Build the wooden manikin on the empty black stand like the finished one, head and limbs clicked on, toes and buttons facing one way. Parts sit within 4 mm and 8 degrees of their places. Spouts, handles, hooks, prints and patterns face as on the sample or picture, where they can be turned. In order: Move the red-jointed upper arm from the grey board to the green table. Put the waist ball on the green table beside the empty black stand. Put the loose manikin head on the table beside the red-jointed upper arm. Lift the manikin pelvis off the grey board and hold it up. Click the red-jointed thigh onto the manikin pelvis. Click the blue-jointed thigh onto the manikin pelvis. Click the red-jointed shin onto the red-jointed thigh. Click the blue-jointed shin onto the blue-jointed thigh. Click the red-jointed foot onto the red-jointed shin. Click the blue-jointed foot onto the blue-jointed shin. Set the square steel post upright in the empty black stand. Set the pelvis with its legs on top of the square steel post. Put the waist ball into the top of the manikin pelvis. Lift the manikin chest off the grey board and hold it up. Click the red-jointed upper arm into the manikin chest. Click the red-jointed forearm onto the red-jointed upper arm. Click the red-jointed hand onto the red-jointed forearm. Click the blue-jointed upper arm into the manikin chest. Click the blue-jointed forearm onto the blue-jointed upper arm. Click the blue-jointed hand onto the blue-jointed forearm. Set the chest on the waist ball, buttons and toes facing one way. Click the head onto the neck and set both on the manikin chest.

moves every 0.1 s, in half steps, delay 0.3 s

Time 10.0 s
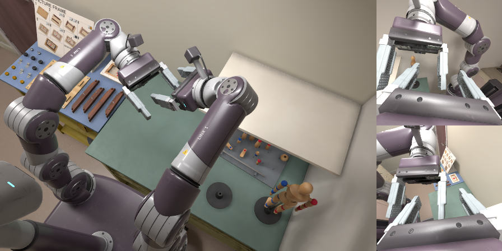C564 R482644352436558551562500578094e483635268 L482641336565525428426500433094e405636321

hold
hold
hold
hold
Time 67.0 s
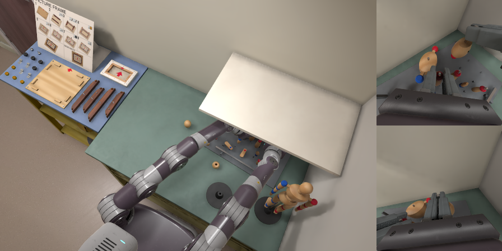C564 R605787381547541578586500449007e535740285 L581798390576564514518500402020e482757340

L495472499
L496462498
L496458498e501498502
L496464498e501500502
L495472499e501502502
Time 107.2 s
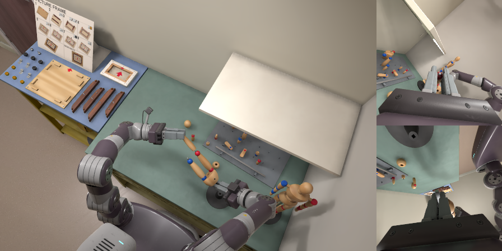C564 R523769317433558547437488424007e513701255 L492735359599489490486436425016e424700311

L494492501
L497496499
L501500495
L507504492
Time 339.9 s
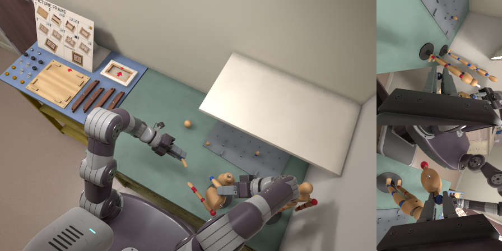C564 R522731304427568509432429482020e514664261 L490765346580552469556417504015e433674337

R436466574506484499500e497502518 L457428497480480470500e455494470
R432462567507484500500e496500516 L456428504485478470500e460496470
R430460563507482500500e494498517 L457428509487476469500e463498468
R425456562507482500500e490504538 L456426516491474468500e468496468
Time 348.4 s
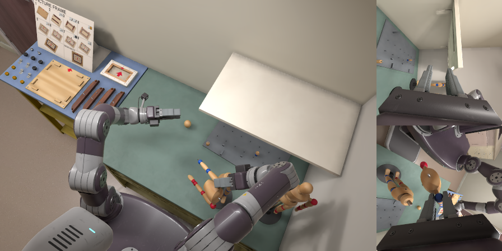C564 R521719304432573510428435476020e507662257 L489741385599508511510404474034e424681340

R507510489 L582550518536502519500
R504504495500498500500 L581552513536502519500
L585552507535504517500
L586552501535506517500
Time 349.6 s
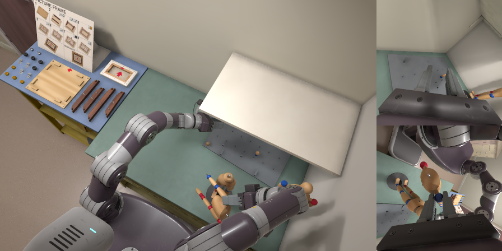C564 R527725294432573513427436477020e508662256 L541775391593535515531455416034e457703346

L568562442529514518500
L564564438527514519500
L555560439523514517500
L545552446521514513500
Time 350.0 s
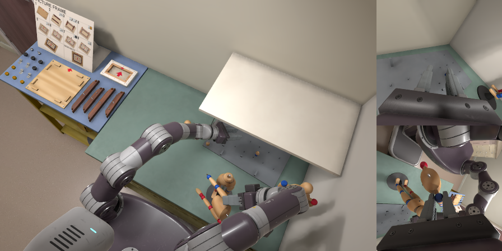C564 R527725294432573513427436477020e508662256 L558788382589543515527478406034e469713342

L532538463515510510500
L519524480508506507500
L507510492
hold
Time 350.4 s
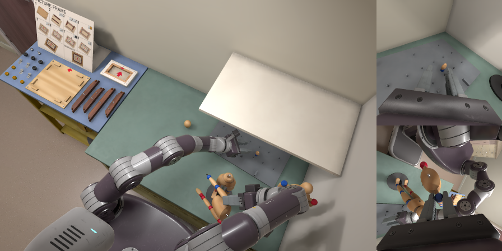C564 R527725294432573513427436477020e508662256 L571802369584552515518499402034e479725334

hold
hold
hold
hold
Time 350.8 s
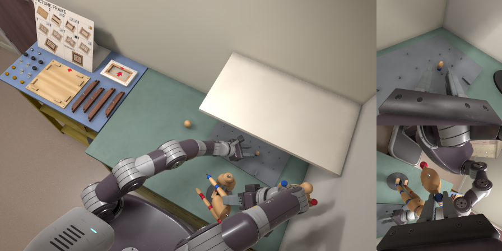C564 R527725294432573513427436477020e508662256 L573804367583553514516501401034e480726334

R496498500
R494498501 L496496500
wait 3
L512504500
L528510500
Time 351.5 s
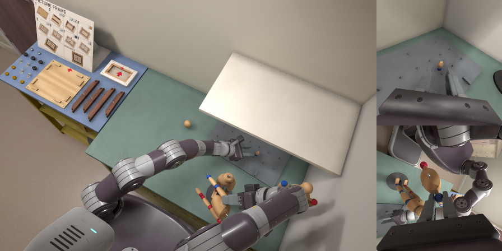C564 R527725294432573513427436477020e508662256 L572804368583553514516501401034e480726334

L538516501
L538516501
L534518503
R495496499 L530516504
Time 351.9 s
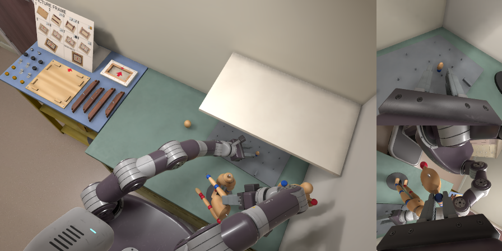C564 R527725294432573513427436477020e508662256 L575805368583553514516501401034e481729334

L523512503
L514506501
L507502500
hold
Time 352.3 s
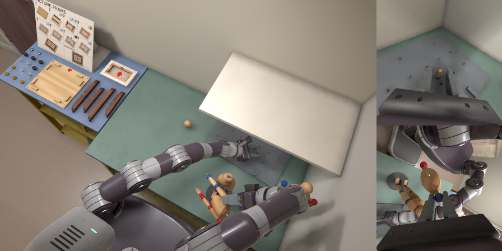C564 R527725294432573513427436477020e508662256 L583809368583553514516501401034e485738334

hold
hold
hold
L497498499502500499466
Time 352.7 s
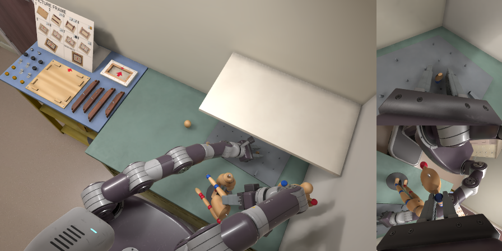C564 R527725294432573513427436477020e508662256 L585810369583553514516501401034e486741333

hold
hold
hold
L496494498
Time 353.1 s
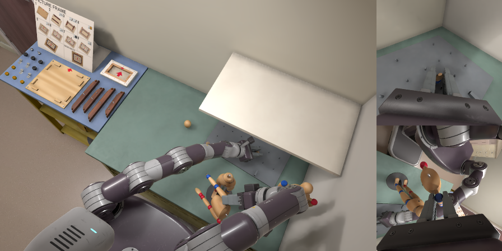C564 R527725294432573513427436477020e508662256 L585811369584553515516501401011e486741333

L497484499
L497472499
L496464498
L496458498
L496464498
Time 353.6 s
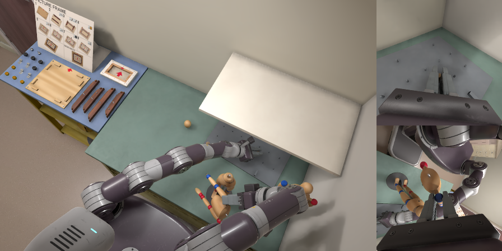C564 R527725294432573513427436477020e508662256 L586809369584553515516502401011e486740333

L497472499
L497484499
hold
hold
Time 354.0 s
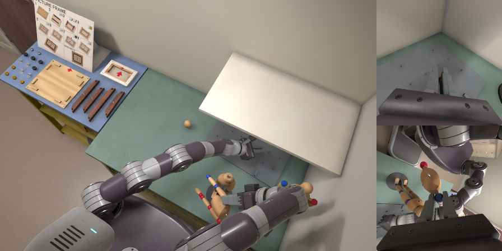C564 R526725294432572513427436477020e508662256 L585802369584553515517502401011e485732333

L497476499
L495456503497498499500
L478458526495496499500
R496496500 L458480552490492499500
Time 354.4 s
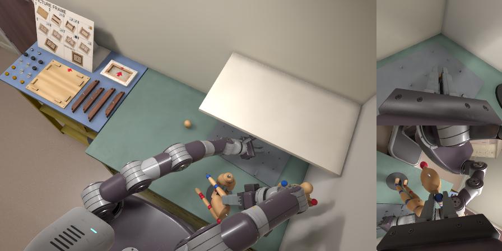C564 R527725294432573513427436477020e508662256 L585800369584553515516502401011e485732333

R489488509501496497500 L438504573483490498500
R480476521500490493500 L425516582477488497500
R474466547501482490500 L414520579473486497500
R470462572503478489500 L410514572472484495500
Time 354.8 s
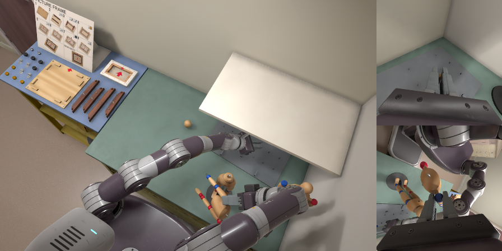C564 R526725294432572513427436477020e508662256 L582794374584553515519498402011e483726336

R465464584505478488500 L407508567472484495500
R460466587508482491500 L401504564469484495500
R453466587508484493500 L397496557468484493500
R447468584507484496500 L394490552467484491500
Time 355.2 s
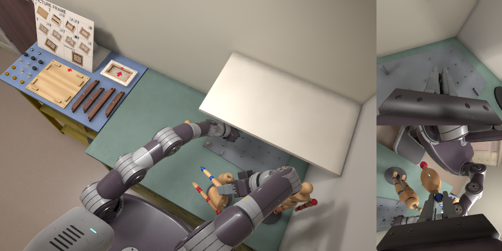C564 R522719303436577505426441469020e507662257 L565797390584553514529480406011e475725347

R440472580508484498500 L394484545466482492500
R434474577508486498500 L393480538465482490500
R429474573508486498500 L393474531466482489500
R424476569507488500500 L396470523467484487500
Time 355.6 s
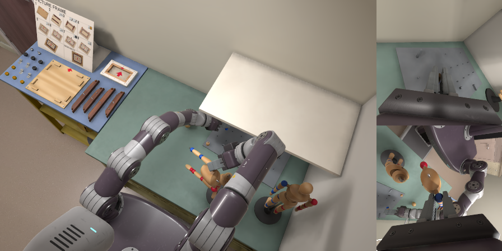C564 R514713321441581499427447457020e508663265 L544798403585552512537458417011e463721356

R421478566506488503500 L397466518465482488500
R420482562506490503500 L401462513466482485500
R426486556505492504500 L405456506466484485500
R436490549503494505500 L406452501468484484500
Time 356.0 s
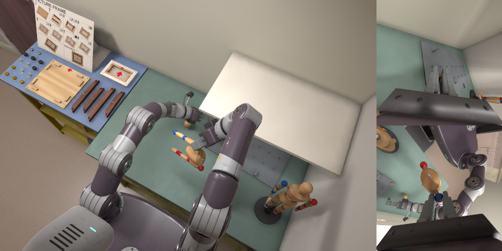C564 R498707338444582497432451446020e507666277 L519792411588547511543434438011e446713363

R458496536 L407448495468484484500
R477500525 L412444491468484481500
R493500511501500502500 L413440485468484481500
L416436482467484479500
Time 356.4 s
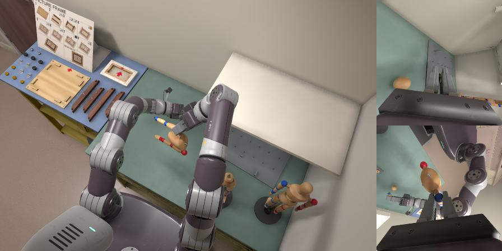C564 R485705349443582495436451441020e506669285 L502785412591540512542419459011e436707364

L420434477469486478500
L421430471469486478500
R501500497 L426426467471486477500
L428420463471486477500
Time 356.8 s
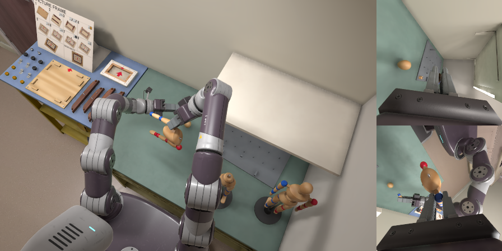C564 R482705352442581495436451441020e505670288 L481771410594529516532406487011e420697360

Re500502500 L434418457472486475500e457448460
L438414452472486475500
L443408445473488474500
L452404440475490473500
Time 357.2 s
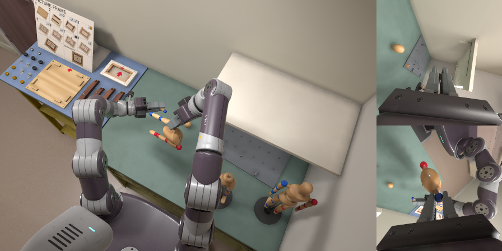C564 R482706353442581495436451441020e505670288 L465756403596518522516402510011e410687352

L463404436476492474500
L475406432480492477500
L493412432486494483500
L510426441489498488500
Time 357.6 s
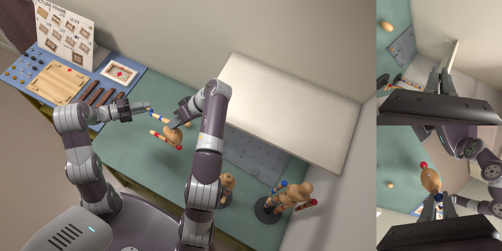C564 R482706353442581495436451441020e505671288 L454741393596507528499404527011e406678342

L518448455
L516470472
L511486487
hold
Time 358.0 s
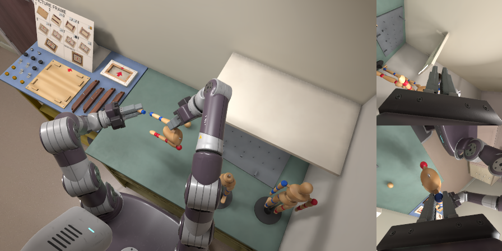C564 R482706352442581495436451441020e505671289 L452722379594498533484409539011e408667321

hold
hold
hold
hold
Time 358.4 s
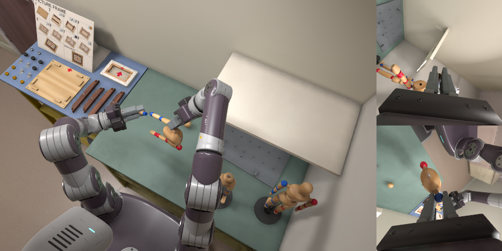C564 R482706353442581495436451441020e505671289 L454720377595498532484410540011e409666319

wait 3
R504496495 L504498495
hold
R503498494
L500498496
hold
hold
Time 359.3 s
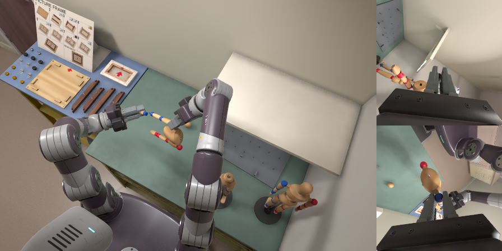C564 R482705352442581495436451441020e505671289 L454720377595498532484409539011e410666319

R501498497 L500496496506502506500
L499494494512504514500
L496492493519508521500
L495492491523510524500
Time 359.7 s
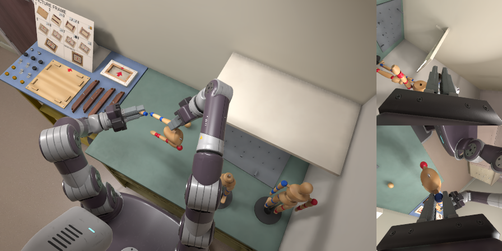C564 R482706352442581495436451441020e505670288 L454720377595498532484409539011e410666319

L495492491524510526500
L495492491524508526500
L495492491524510526500
L495492491524510526500
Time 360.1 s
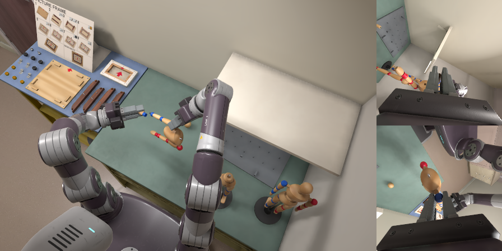C564 R482706352442581495436451441020e505670288 L453718376596508527501404527011e411664314

L494492494524510526500
L494492494524510526500
L494492494524510526500
L494492494524508526500
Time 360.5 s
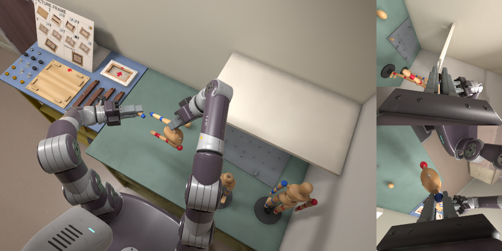C564 R482706352442581495436451441020e505670288 L452717375595520524517402512011e412663310

L493492492524508526500
L493492492524508526500
L494492494519508521500
L495494496513506515500
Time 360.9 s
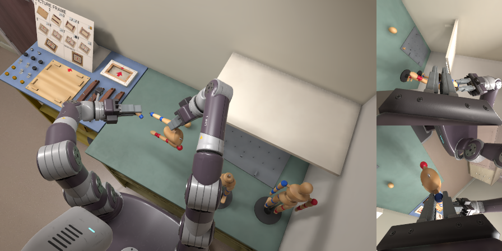C564 R482706352442581495436451441020e505670288 L451716375592533522535407493011e414662305

L498496497508504509500
L499498498
hold
hold
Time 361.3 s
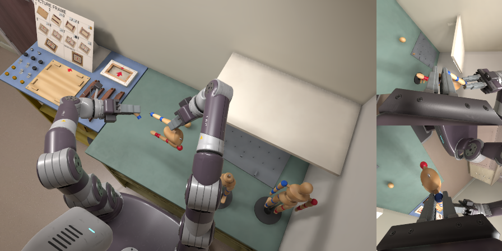C564 R482706352442581495436451441020e505670288 L450715374587544522549415479011e415661300

hold
L503500498492498493500
L506502499483494487500
L508504502477492481500
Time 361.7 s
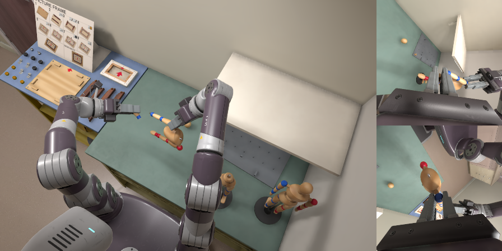C564 R482706352442581495436451441020e505670288 L449715374586545522550416477011e415661300

L508504502476492479500
L509504504474492478500
L509506504474490478500
L508504502474490478500
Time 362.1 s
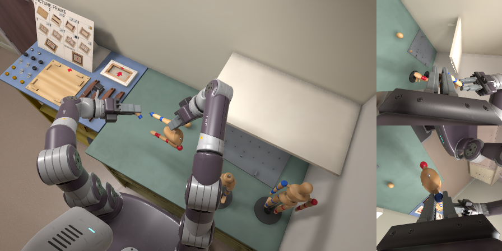C564 R482706352442581495436451441020e505670288 L451716375590539521542410490011e414662303

L506504503474490478500
L506504503474492478500
L507504505474492478500
L507504505475492480500
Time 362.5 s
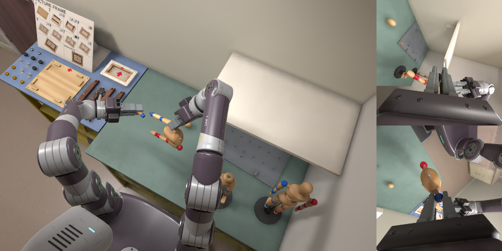C564 R482706352442581495436451441020e505670288 L452717376594528520527404510011e413663308

L509504504475490480500
L509504504474490478500
L506504503475492480500
L504504502478494482500
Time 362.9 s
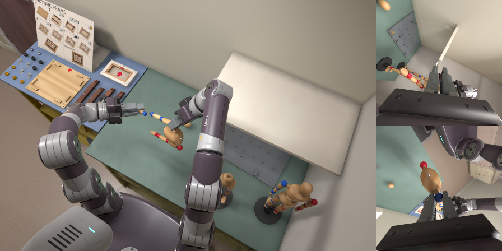C564 R482706352442581495436451441020e505670288 L454719378596517522509406532011e411664315

L503502501484494488500
L502500499492496493500
hold
hold
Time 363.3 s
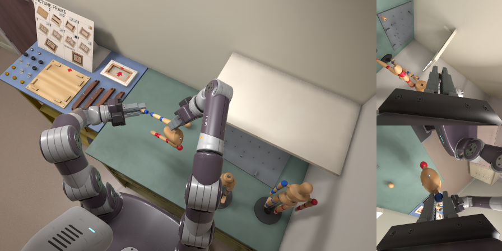C564 R482706352442581495436451441020e505670288 L455720379596508525495412547011e410666319

hold
L505500497501502502500
L507500496503504501500
L508498493
L507496492500502500500
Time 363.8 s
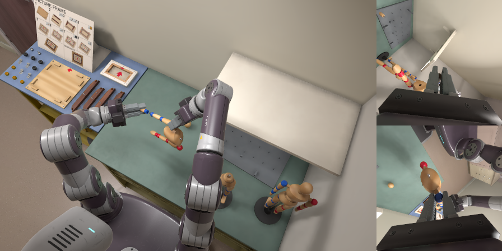C564 R482706352442581495436451441020e505670288 L455720379596507526494412548011e410666319

L510492490
L512492489
L510494490
L507496492
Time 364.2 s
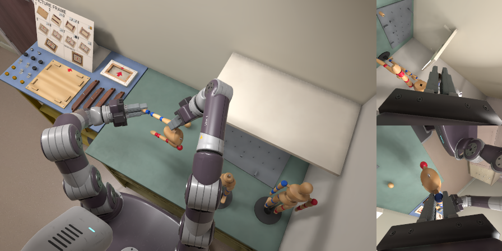C564 R482706352442581495436451441020e505670288 L456720379597507524495412547011e411666319

hold
hold
hold
R498498497 L502496496
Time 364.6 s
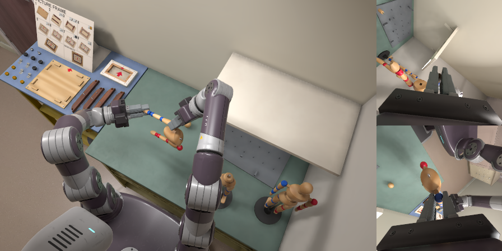C564 R482706352442581495436451441020e505670288 L459719377597508523495412547011e412665317

L506496494
R497500499501500502500 L509496495
L509496495
L508496493
R495500499 L508496493
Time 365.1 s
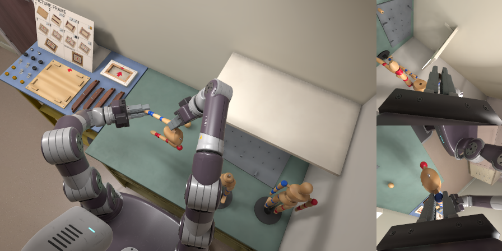C564 R482706352442581495436451441020e505670288 L459719377597508524495412547011e412665317

hold
hold
hold
R497500499
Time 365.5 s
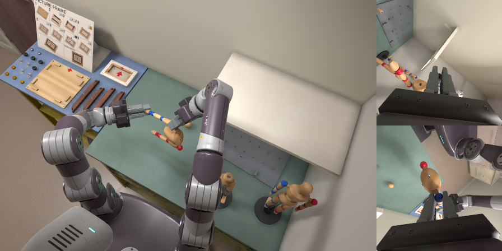C564 R482706352442581495436451441020e505671288 L460719377597508524495412548011e412665317

R499498498 L504496495
R499498498500500500500 L502498496
R500496496 L501498497500500500500
L499500498
R501496495
hold
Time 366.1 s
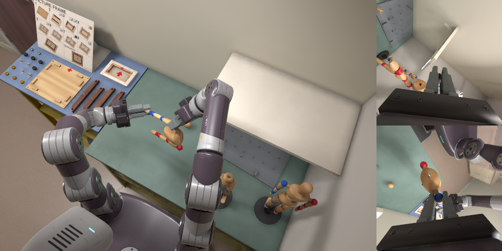C564 R482705352442581495436450441020e505671289 L460719377597508524495412548011e412665317

hold
L499498498501498502519
hold
hold
L501498497500500500500
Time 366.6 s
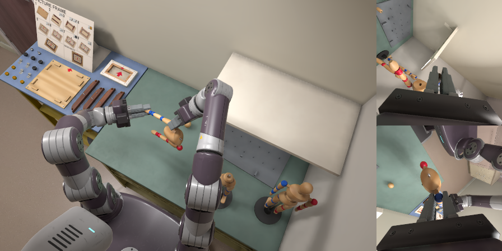C564 R482705352442581495436451441020e505670288 L460719377597507524495412548011e412665317

R505490488498500501500 L490498494
R509478472498504501500 L468496488
R524464449498510501500 L447496489499500498500
R543454429495520503500 L436498493494500494500
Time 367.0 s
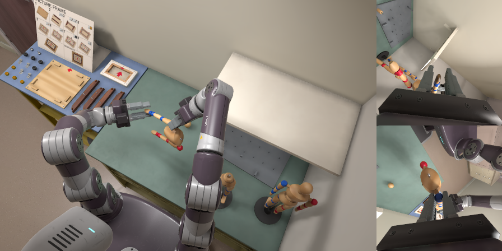C564 R482705352442581495436450441020e505670288 L459719378597508524495412548030e412665317

R557454426493528504500 L460500507485500490500
R563460434491534508500 L509500525475500484500
R561470449492536509500 L551498533468500481500
R558478460493538511500 L568494530465498479500
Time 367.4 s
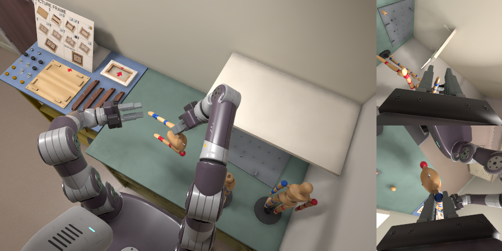C564 R487699344440580498433448447020e506667280 L450719376597507524494413549030e409665317

R554484469493538511500 L570488522465498479500
R549486477495538512500 L568484514465498479500
R546488483497536515500 L568482510465500479500
R543490491500536516500 L567482505466500480500
